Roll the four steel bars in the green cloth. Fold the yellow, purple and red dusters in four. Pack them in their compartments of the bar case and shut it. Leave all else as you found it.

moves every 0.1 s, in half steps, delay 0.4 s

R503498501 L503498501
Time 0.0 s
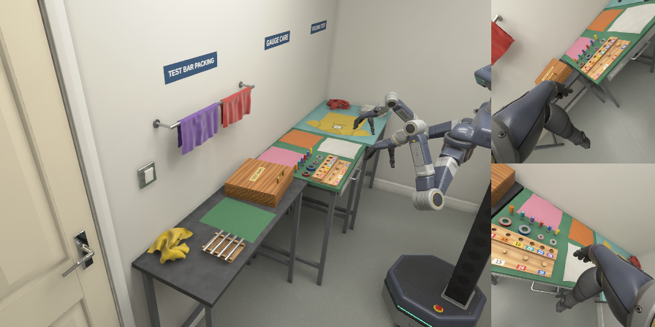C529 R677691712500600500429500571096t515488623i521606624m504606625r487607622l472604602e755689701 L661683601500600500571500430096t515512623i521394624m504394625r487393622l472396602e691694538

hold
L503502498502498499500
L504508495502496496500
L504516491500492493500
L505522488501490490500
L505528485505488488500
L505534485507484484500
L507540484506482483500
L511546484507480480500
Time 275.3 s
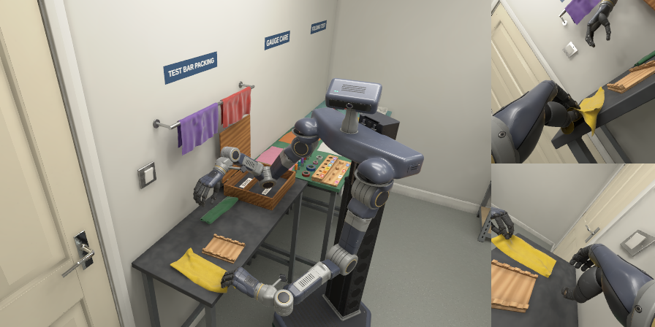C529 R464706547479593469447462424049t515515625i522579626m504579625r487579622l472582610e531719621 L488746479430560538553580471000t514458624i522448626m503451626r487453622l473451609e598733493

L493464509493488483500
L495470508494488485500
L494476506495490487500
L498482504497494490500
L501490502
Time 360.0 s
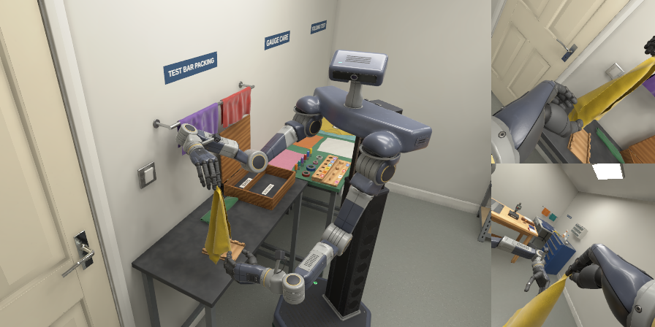C529 R479650493530581449540441430000t511548623i522548625m502556628r487547622l473549609e513661557 L498705469469515594595500531035t515478624i521428625m504428625r487428622l472426609e587704489

hold
hold
hold
hold
hold
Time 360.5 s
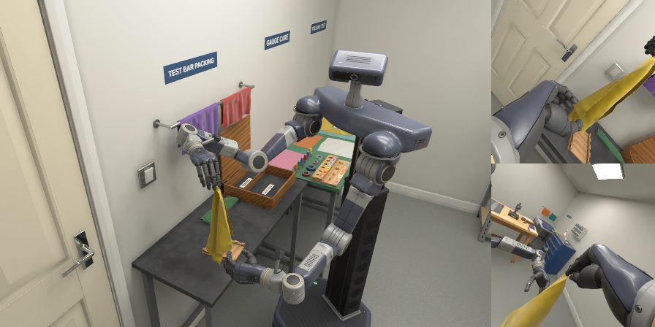C529 R479650493529581449540441430000t511548623i522548625m502556628r487547622l473549609e513661557 L498705469469515594595500531035t515478624i521428625m504428625r487428622l472426609e587704489

hold
hold
hold
hold
hold
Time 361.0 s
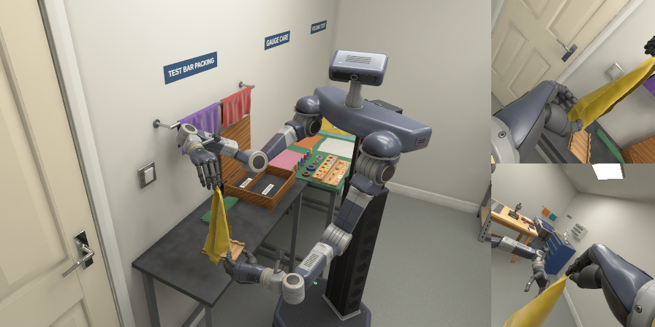C529 R479650493529581449540441430000t511548623i522548625m502556628r487547622l473549609e513661557 L498705469469515594595500531035t515478624i521428625m504428625r487428622l472426609e587704489

hold
hold
hold
hold
hold
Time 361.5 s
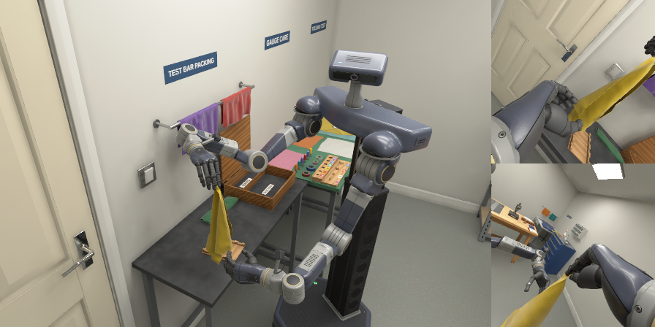C529 R479650493529581449540441430000t511548623i522548625m502556628r487547622l473549609e513661557 L498705469469515594595500531035t515478624i521428625m504428625r487428622l472426609e587704489

hold
hold
hold
hold
hold
hold
